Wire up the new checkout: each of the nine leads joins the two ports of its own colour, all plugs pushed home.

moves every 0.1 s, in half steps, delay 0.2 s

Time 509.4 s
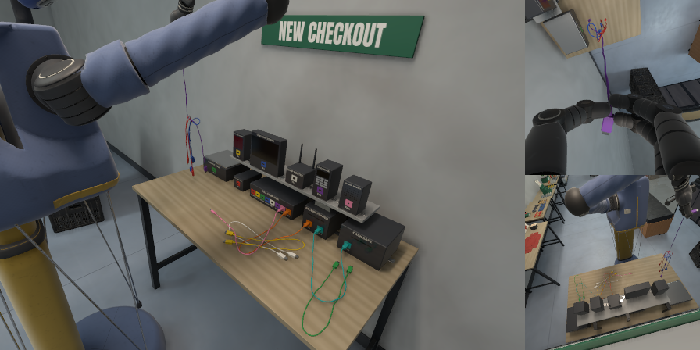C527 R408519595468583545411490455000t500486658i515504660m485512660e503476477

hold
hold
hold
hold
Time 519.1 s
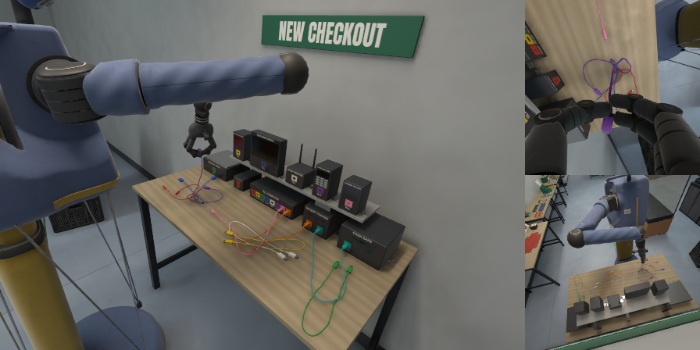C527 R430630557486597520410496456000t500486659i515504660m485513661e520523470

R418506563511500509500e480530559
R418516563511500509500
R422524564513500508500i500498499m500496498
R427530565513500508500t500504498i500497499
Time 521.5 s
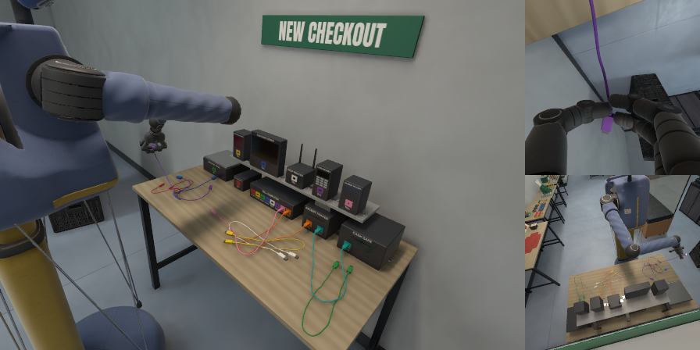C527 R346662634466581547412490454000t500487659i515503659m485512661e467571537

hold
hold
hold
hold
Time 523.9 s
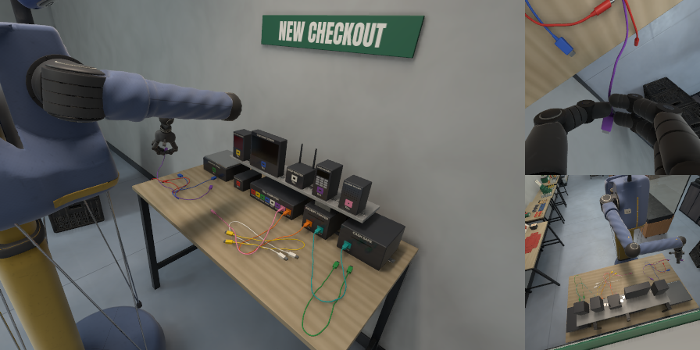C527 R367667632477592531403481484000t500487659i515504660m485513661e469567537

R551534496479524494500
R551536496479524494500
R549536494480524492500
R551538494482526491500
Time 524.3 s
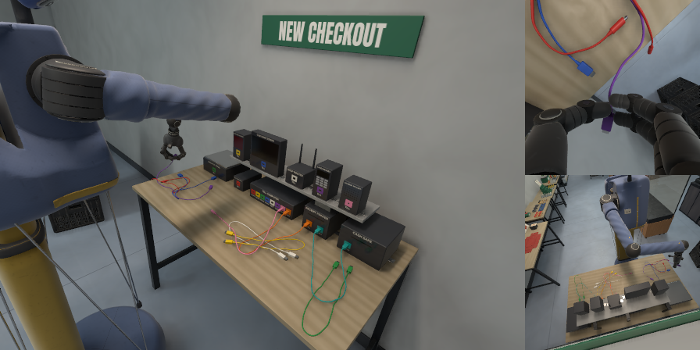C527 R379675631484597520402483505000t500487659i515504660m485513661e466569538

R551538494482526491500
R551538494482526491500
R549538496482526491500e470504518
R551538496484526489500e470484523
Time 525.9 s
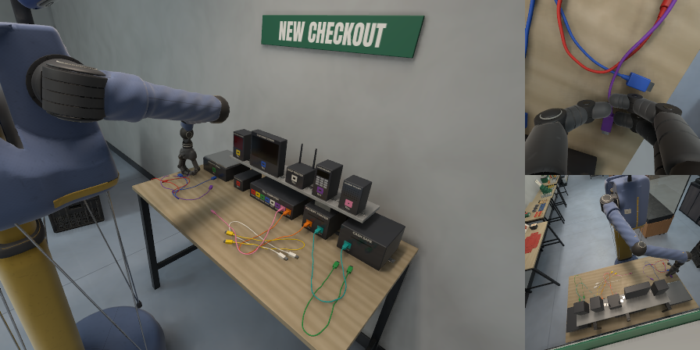C527 R401696629500600499409500541000t500487659i515504660m485512661e455572544

R497496499t500482501i500521499m500516499
R498490501t500483502i500522500m500516500
R498484501t500490501m500510500
R497478499
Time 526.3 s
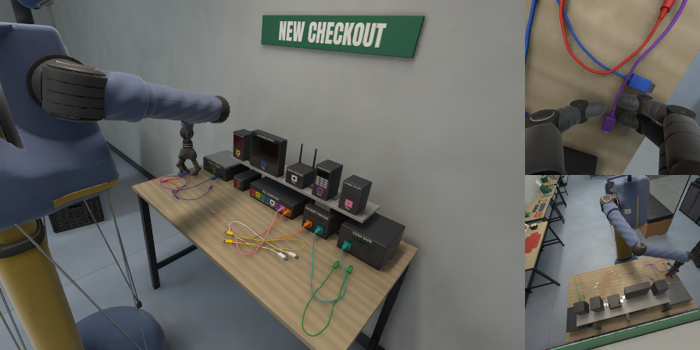C527 R401696629500600500409500541030t500471660i515523660m485526660e456572544

R497474497t500499499
R497470499t500500498
R498470501
R498472501e501476504
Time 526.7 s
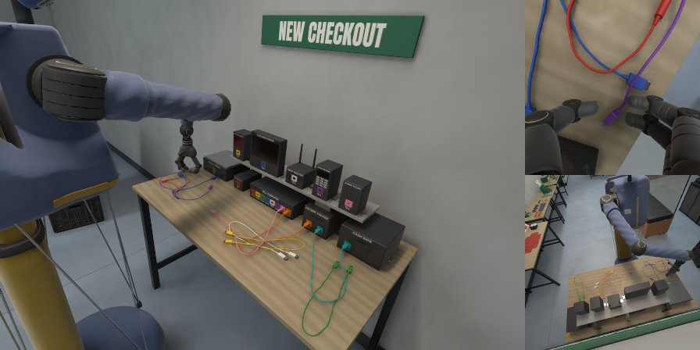C527 R401690629500600500409500541040t500467659i515531660m485530660e457569544

R497472499e499466509
R497470499e499464509
R497472499e500470506
R497482499e497484505
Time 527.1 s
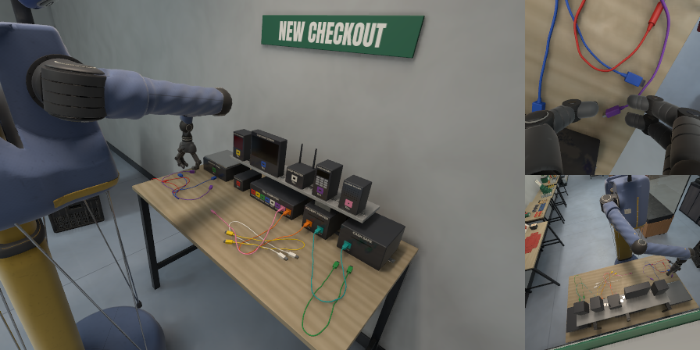C527 R401685629500600500409500542040t500468658i515531660m485531660e458562545

hold
R500498500
hold
R495496497500498500500t500505500i500496500m500496500
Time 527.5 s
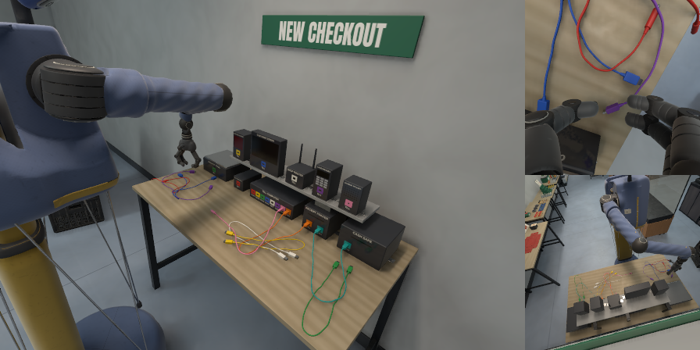C527 R401683629500600500409500541040t500468658i515531660m485531660e458560546

R482496489500488500500i500495500m500490500
R465498478500476500500t500505500i500495500m500495500
R444498466500458500500t500503500i500495500m500495500
R427498457500442500500t500502500i500495500m500497500
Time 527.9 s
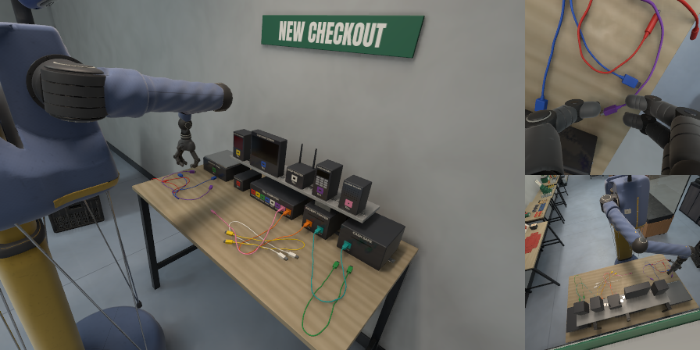C527 R398683627500600500406500533030t500472658i515527660m485524660e458559546

R413500449500436500500t500502500i500495500e481484513
R407504443500436500500t500503500e474482517
R404510439500434500500t500504500m500499500
R404518441498434501500t500502499i500498499m500497499
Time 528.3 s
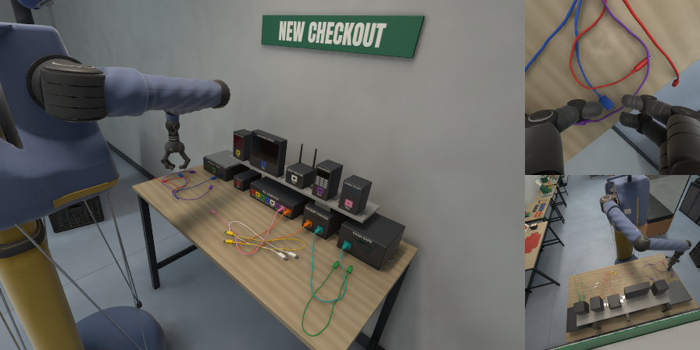C527 R380683616500600500401500487024t500475659i515521660m485521660e454555549

R418526449498434501500t500502500i500499500m500499500
R434530459500434500500t500502499i500498499m500498499
R455524473500436500500t500501500i500501500m500501500
R471518482498440501500e480502509
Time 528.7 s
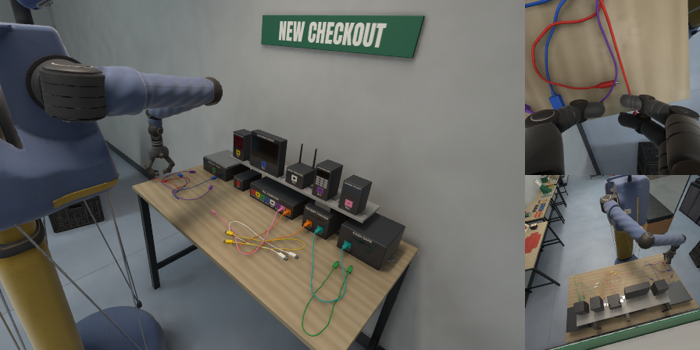C527 R363689605501600500419501441019t500478658i515520660m485520660e445555553

R484518491499462503500m500501501e494524500
R494522496e504540492
R501522497500500500500e504534492
R501518497
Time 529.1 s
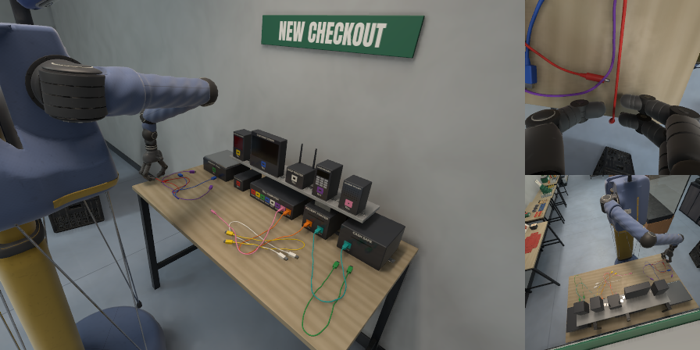C527 R359693602500600500440499420020t500478658i515521660m485521660e442559554

R499512498
R498506501
hold
R499500498
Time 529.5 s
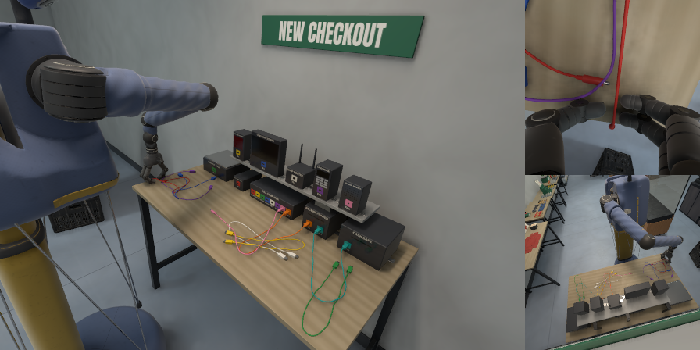C527 R359697602500600500439500421020t500478658i515521660m485521660e442562554

hold
hold
R499498498t500504500i500496500m500496500
R499496498t500505500m500495500
Ri500495500m500495500
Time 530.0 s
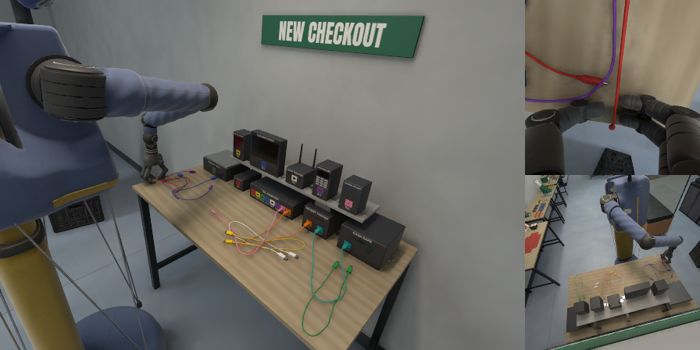C527 R359697602500600500439500421019t500478658i515521660m485520660e442562553

Rt500503500i500495500m500495500
R497498499t500503500i500495500m500495500
Ri500495500m500495500
Rt500503500i500495500m500495500
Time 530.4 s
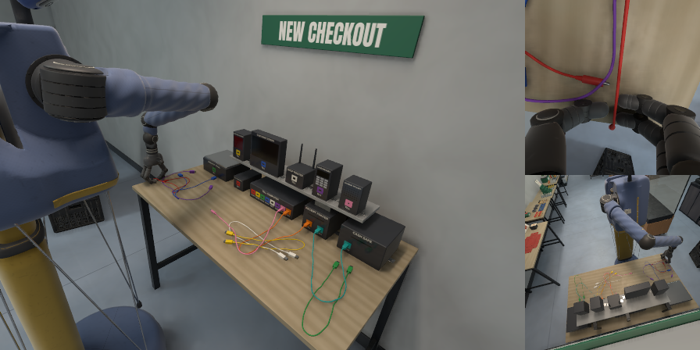C527 R359697602500600500439500421009t500484658i515515660m485514660e442562553

Rt500503500i500495500m500495500
Rt500504500i500495500m500495500
Rt500504500i500495500m500495500
Rt500504500i500495500m500494499
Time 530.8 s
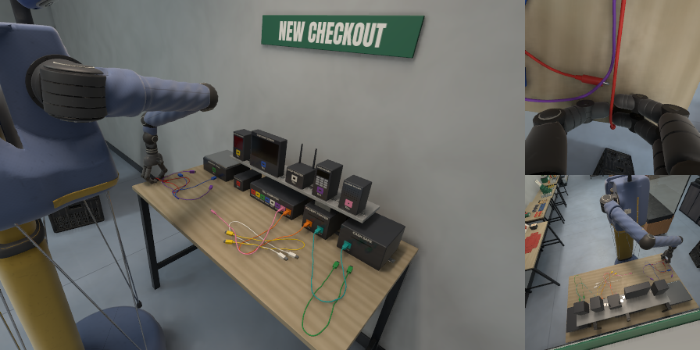C527 R359697602500600500439500421000t500487658i515509660m485509660e442562553

Rt500504500i500495500
Rt500505500i500497500m500496499
Rt500500499i500499500m500499499
R500494500t500502498i500498499m500497498
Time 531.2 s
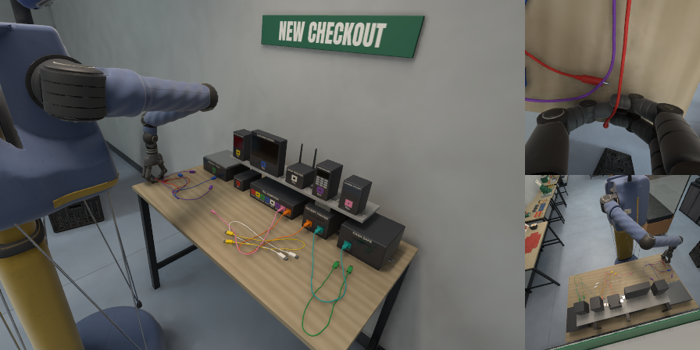C527 R359697602500600500439500421000t500490659i515504660m485505661e442562553

R499488498t500504497i500497498m500495497
R501476497500508500500t500506497i500496498m500494498
R505464496500518500500
R511450494500530500500i500497498m500495498
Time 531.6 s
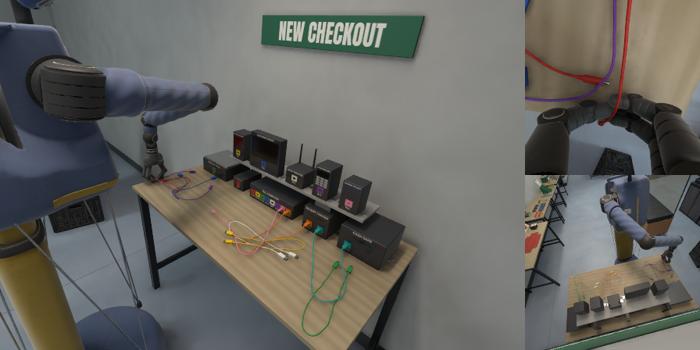C527 R359695602500600500439500421000t500490659i515503660m485505660e443561553

R516438492500540500500
R530426490500550500500
R544416485500560500500e551444481
R558414483500566500500e556426477
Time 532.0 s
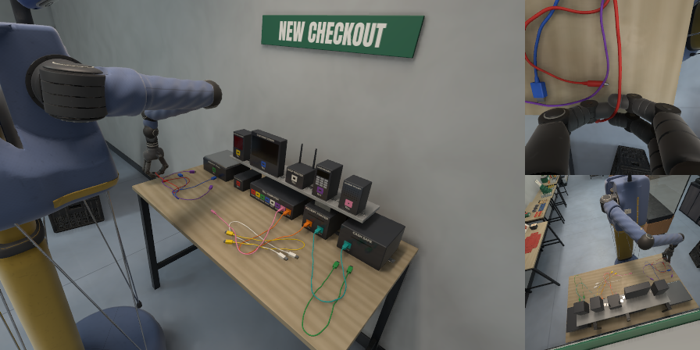C527 R362684601500600500421500439000t500491658i515503660m485504660e450557550

R563418481498566501500e556418473
R569424479498568501500e559420468
R575432479498568501500
R581440477498566501500
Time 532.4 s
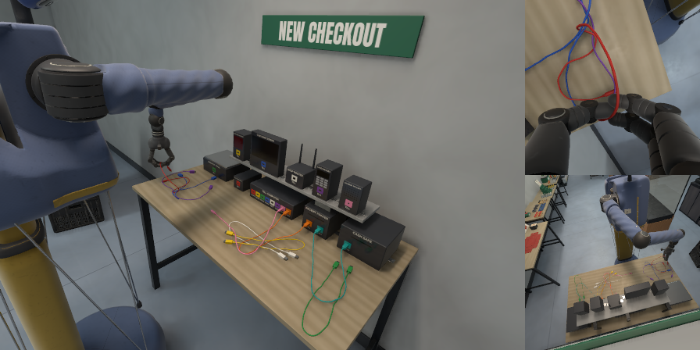C527 R375666598500600501401500483000t500491658i515503660m485504660e463539545

R587448475497566499500e556426454
R590460472497566499500e546402455
R590468472500566500500e559438442
R595482468500568500500e572484432
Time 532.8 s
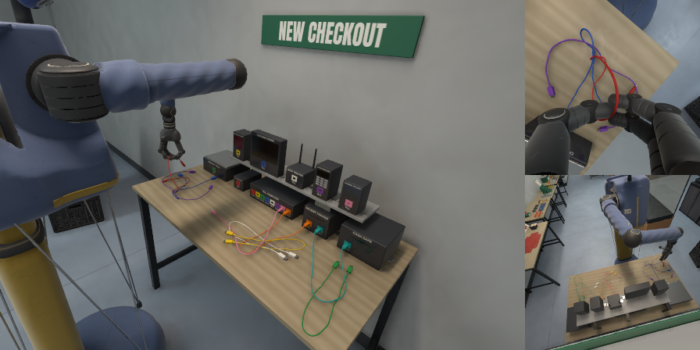C527 R394654593500600500406500533000t500491658i515503660m485504660e476525534

R596494466498566501500e573512429
R596506466498566501500e566520432
R595514464499568498500
R590522459499566498500
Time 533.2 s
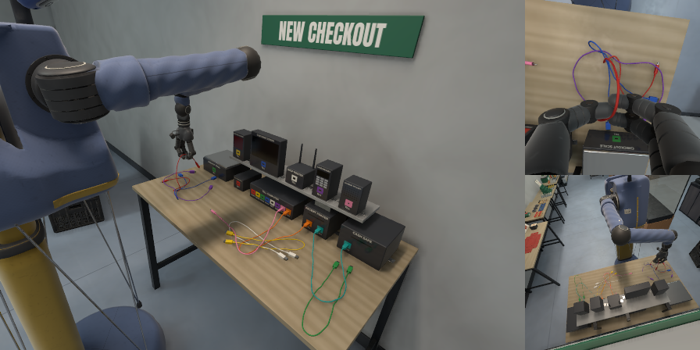C527 R415651586499600500433499575000t500491658i515503660m485504660e492524519

R587526456500566500500
R583532458500566500500e552534428
R582540456499566498500e548534429
R578544457499564498500e542542431
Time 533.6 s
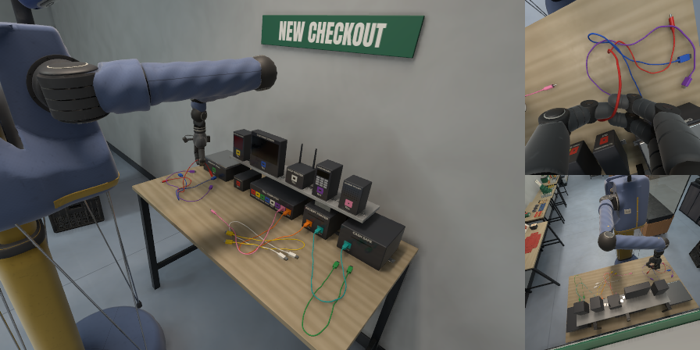C527 R435657577499600500478500598000t500491658i515503660m485504660e505531503

R574552456500558500500e540548430
R556560465500536500500
R533574474
R492580494e491556511
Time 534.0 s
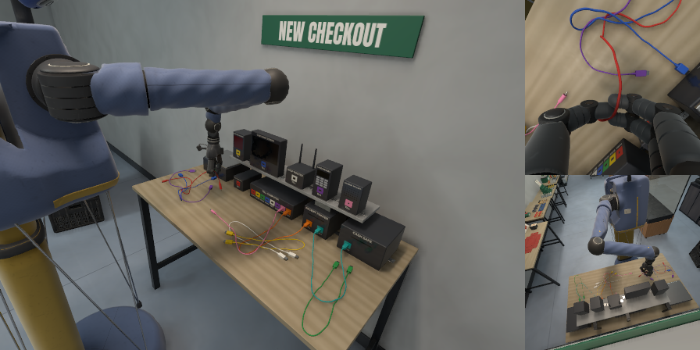C527 R452668568499600500523500597000t500491658i515503660m485504660e513540489

R456576513e477560537
R447566518e477566533
R460552511e483562518
R475536506e487540513
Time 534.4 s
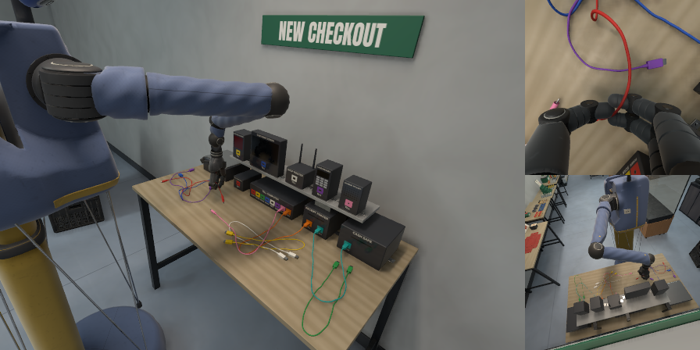C527 R449685568499600499525501597000t500492658i515503659m485503660e509553494

R482528504
R486516503
R488510502
hold
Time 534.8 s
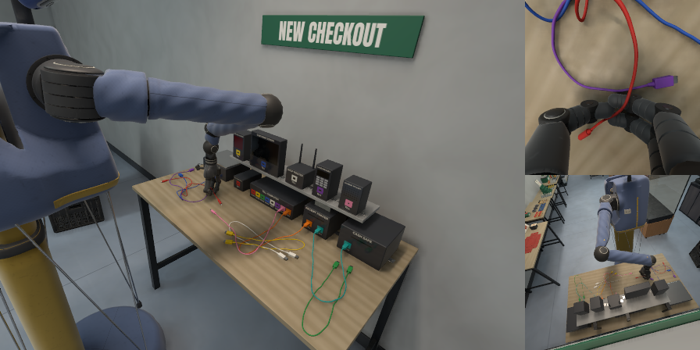C527 R445694569500600500525500597000t500492658i515503659m485503660e507560496

hold
hold
hold
R498498501
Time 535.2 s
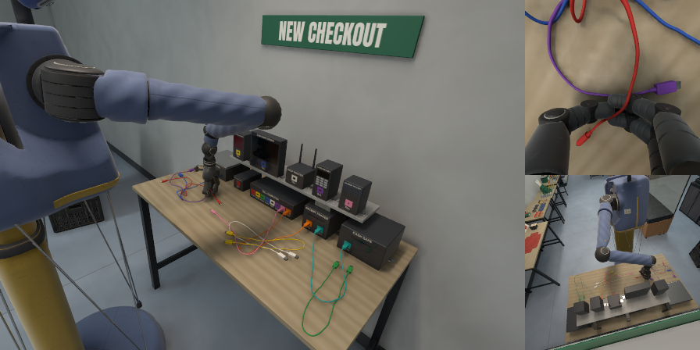C527 R444695569500600500525500597000t500492658i515503659m485503660e507560497

hold
R496498501
hold
hold
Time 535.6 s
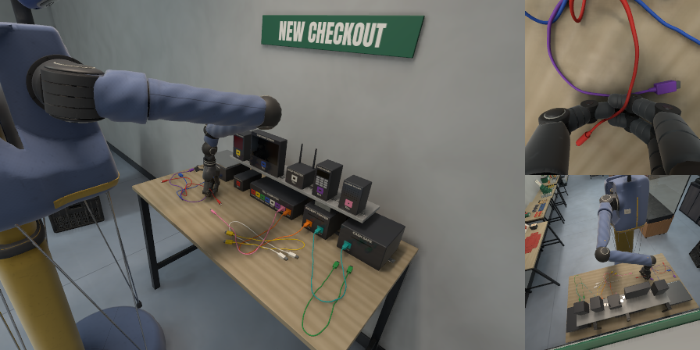C527 R444695570500600500525500597000t500492658i515503659m485503660e507560497

hold
R498496501t500502498i500500499m500499499
R498494501t500491501i500511501m500511500
Rt500481500i500518500m500521500
R497492499t500477502i500522500m500525500
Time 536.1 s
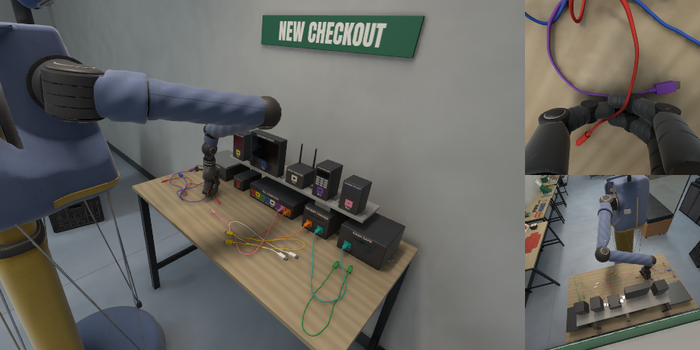C527 R444694570500600500525500597000t500491658i515503659m485503660e507560497

R497486499i500520500m500519500
R497478499
R496468499
R496462501
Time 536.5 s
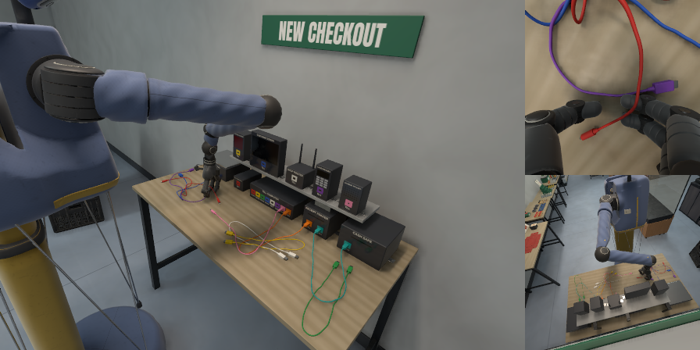C527 R444692570500600500525500597035t500469660i515526660m485528660e507559496

R498464501t500500499e503476501
R498470501
R496480499
hold
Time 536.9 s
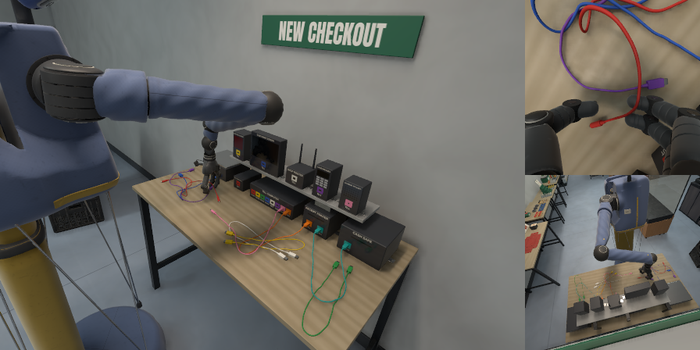C527 R444685570500600500525500597040t500468659i515531660m485530660e508554496

hold
hold
hold
R497502492t500497500i500503500m500503500
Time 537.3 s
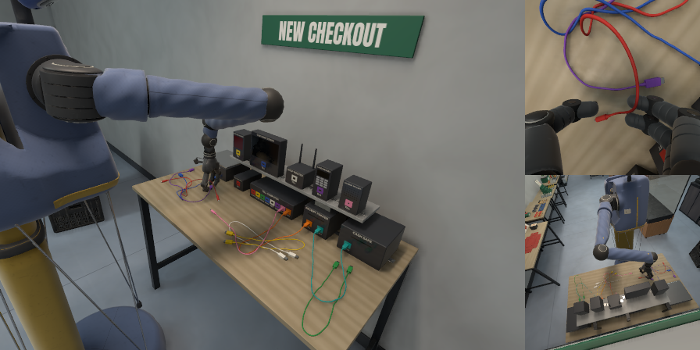C527 R443684570500600500525500597040t500468659i515531660m485531660e508553496

R497506484t500493506i500512512m500512512
R496510476t500486515i500514516m500514516
R496512474t500478516i500521515m500521515
R496510476m500515508
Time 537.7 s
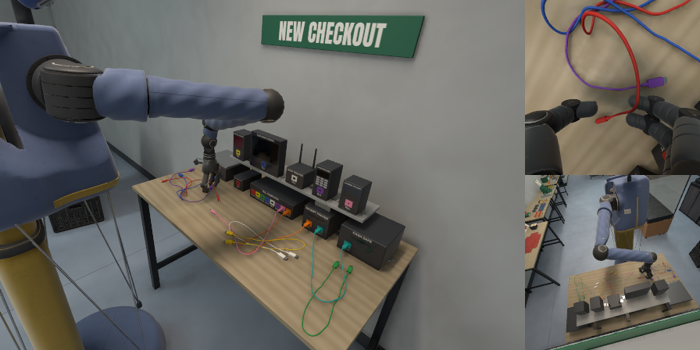C527 R443685568500600500525500597052t500463662i515538667m485538666e509554494

R497508480i500510503
R497506484t500497501m500504501
R496504489
Rt500499500
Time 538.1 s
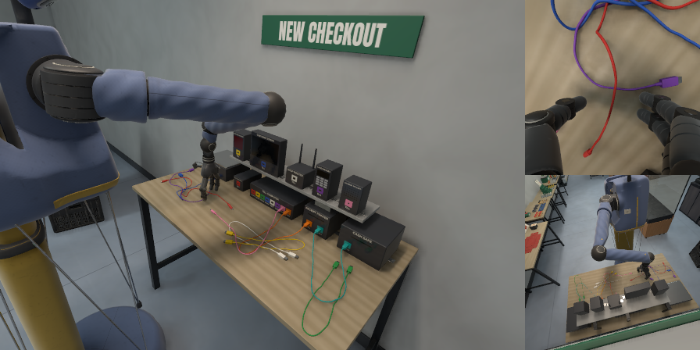C527 R443688563500600500525500597090t500443677i515555678m485555678e510556491

hold
hold
hold
hold
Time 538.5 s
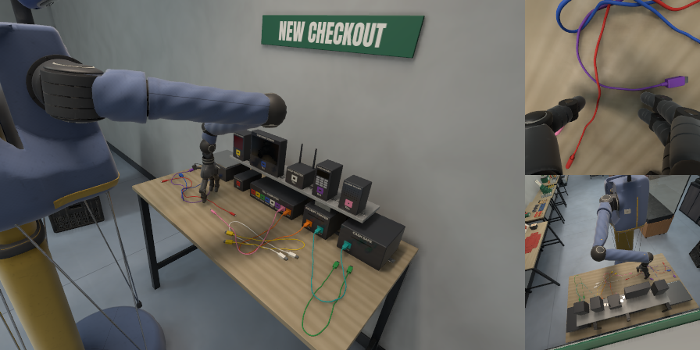C527 R443688562500600500525500597091t500442677i515556678m485556678e510557491

hold
R499494504
R501490510
R501482516
R503474520
R503462522e499474509
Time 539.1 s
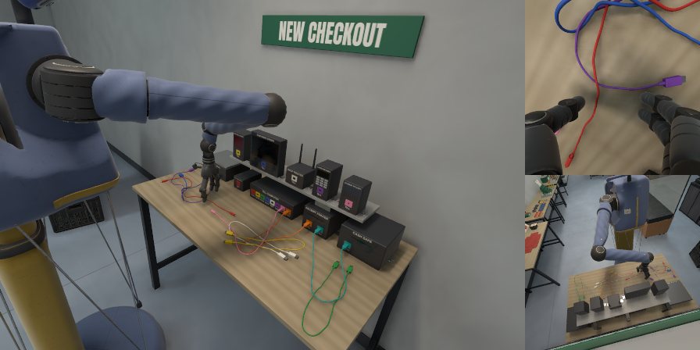C527 R444687563500600500525500597091t500442676i515556678m485556678e510556492

R503454522e499468509
R502450518e500466506
R501454515e499474504
R498470507
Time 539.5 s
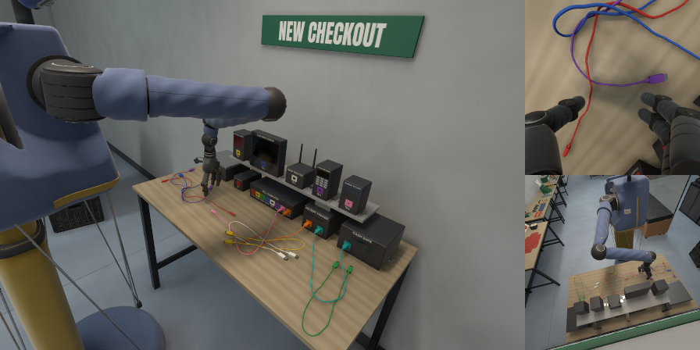C527 R445679568500600500525500597091t500442676i515556678m485556678e510549494

hold
hold
hold
R489498518500490500500t500504500i500495500m500496500
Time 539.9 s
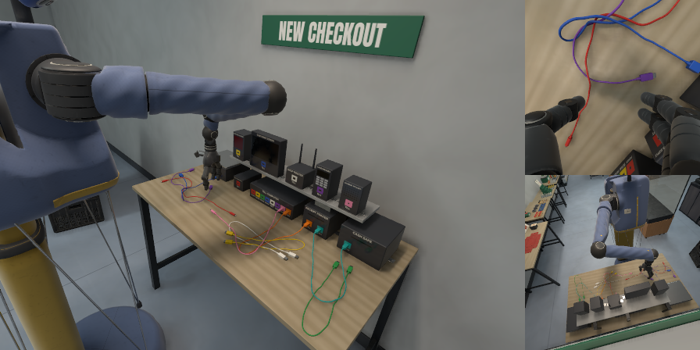C527 R445674569500600500525500597091t500442676i515556678m485556678e510547494

R479498537499480498500t500512496i500488496m500488496
R467496558499476498500t500512496i500488496
R458496571500476500500t500512492i500487490m500487490e460498564
R450498584500476500500t500511489i500486485m500486485e451498573
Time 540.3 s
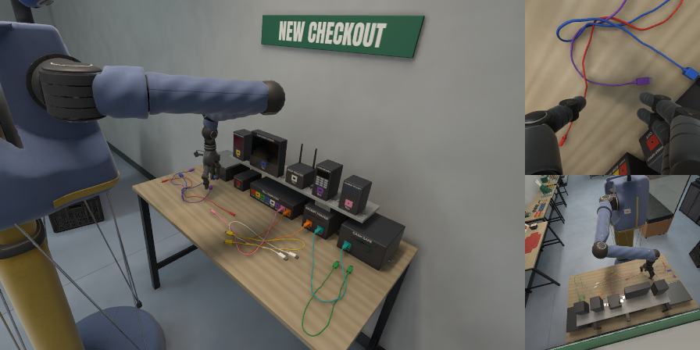C527 R442674574500600500515500599076t500450675i515549676m485549676e505547502

R447498594502474499500t500512486i500488487m500488487e441500581
R444496597502474499500t500510493i500501501m500501501e433502584
R447496594502476499500t500508499i500497502m500497502e433500577
R445500594502476499500t500495504i500498498m500498498e425502580
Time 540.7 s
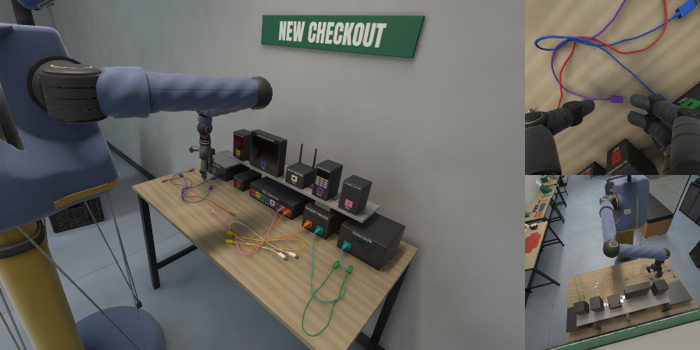C527 R432674593500600500496500600045t500465662i515532661m485532662e492546519

R446498596502476499500t500495498i500498494m500498494
R446498596502476499500t500498496i500500496m500500496
R445502594502476499500t500503496i500499499m500499499
R442508591502476499500t500502499i500499499m500499499e406508572
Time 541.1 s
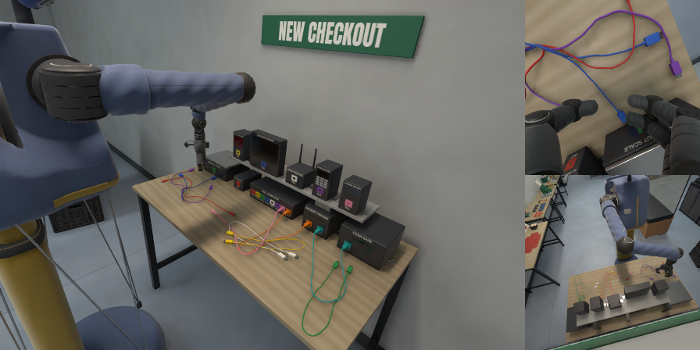C527 R421674614500600499478501598045t500464662i515532661m485532661e475546535

R442516585502476499500t500506498i500493497m500492497e405510563
R446530573502476499500t500501500i500499500m500499500e410524553
R456542559502476499500e419532542
R468542544502476499500
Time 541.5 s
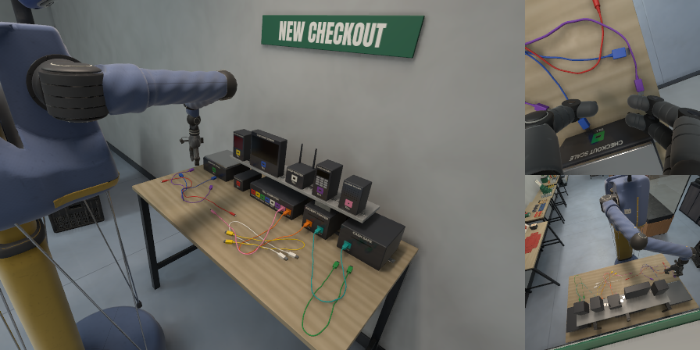C527 R409678634500600499461501592037t500469658i515529659m485529659e455548549

R481536532504476499500
R491526522504476499500
R499514517502476499500
R503506514502476499500
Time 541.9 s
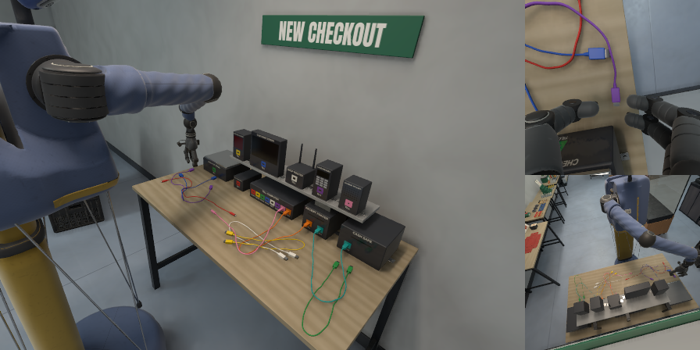C527 R403687643500600499445500583039t500468659i515530660m485530660e443553554

R507502508502478499500
R505498503500486500500
hold
hold
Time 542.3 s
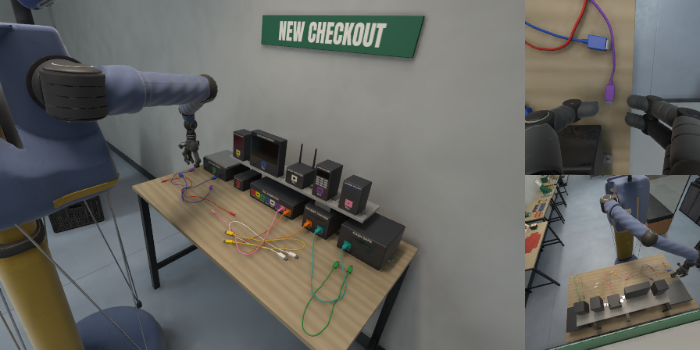C527 R403688646500600500431500572039t500468659i515530660m485530660e441553555

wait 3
R499496496
hold
hold
R499498498
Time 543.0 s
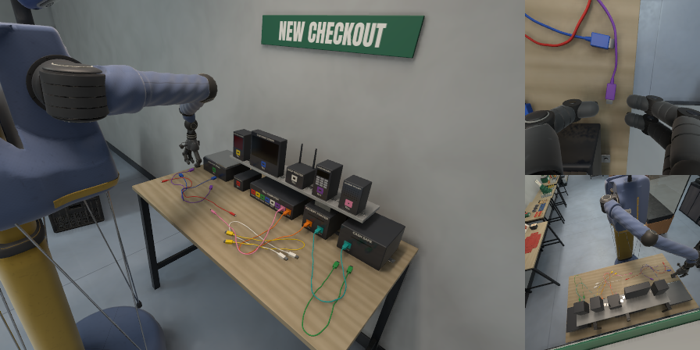C527 R403688646500600500431500572039t500468659i515530660m485530660e441553555

hold
R491502491502502499500t500508500i500492500m500495500
R477510476502506499500t500510500i500490500
R466516467500508500500t500509500i500495500m500495500e503514497
R463516466500508500500t500502500i500495500m500495500e501514497
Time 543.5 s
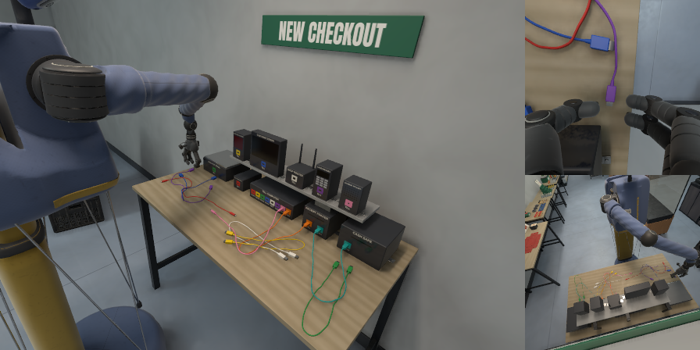C527 R401689643500600500432500573030t500474659i515525660m485527660e442554555

R470518472500506500500t500500499m500495500
R484522484t500501500m500495500
R494522496t500499499m500499499
R497516499t500504498i500495498m500496498
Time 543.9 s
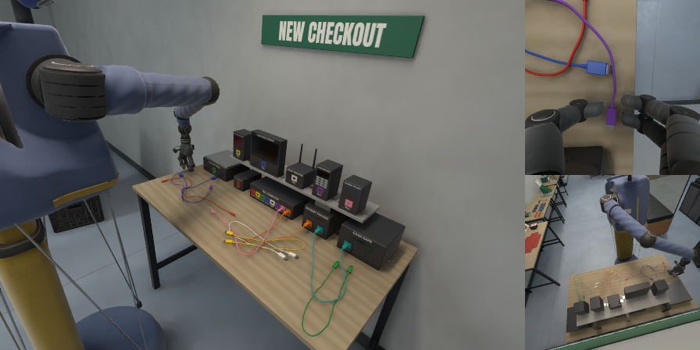C527 R396694638500600500435500576021t500477658i515520660m485522660e443556554

R499510498t500500499i500499499m500499499
R499506498t500504499i500497499m500496499
Rt500500501i500502501m500501501
Ri500502501m500501501
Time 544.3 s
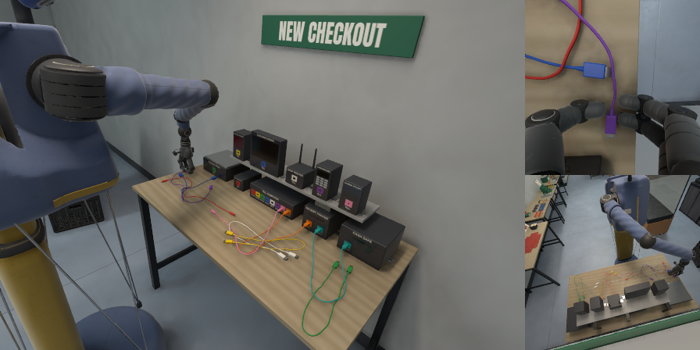C527 R396697638500600500435500576017t500479657i515518659m485519659e442559554

Rt500499501
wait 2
R498498501t500505500i500495500m500496500
hold
R500498500m500495500
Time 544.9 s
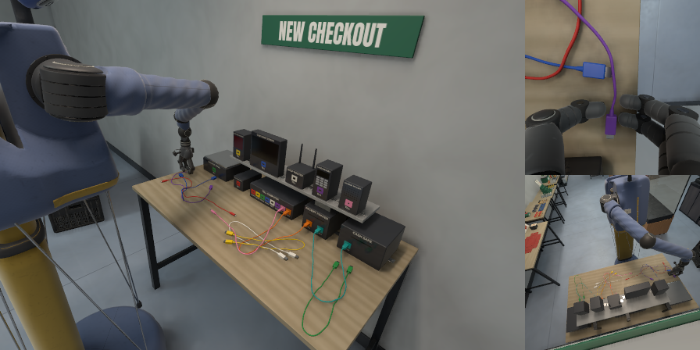C527 R396697638500600500435500576017t500480658i515519660m485519660e442559554

Rt500503500i500495500m500495500
Rt500503500i500495500m500495500
Rm500495500
Rt500499500i500495500m500501500
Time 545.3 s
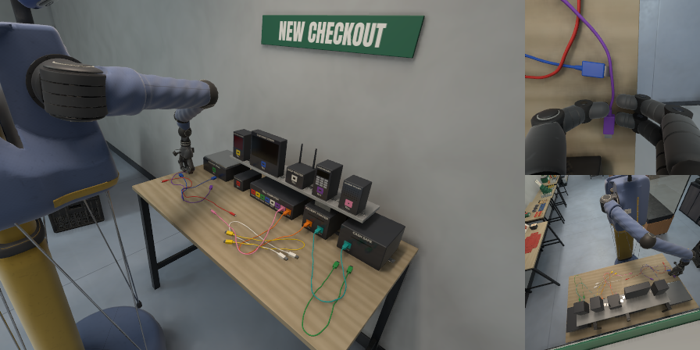C527 R396697638500600500435500576006t500484658i515512660m485514660e442559554

Rt500499500i500500501m500499500
Rt500502499i500499499m500498499
Rt500504498i500499498m500496498
Rt500505497i500497498m500495498
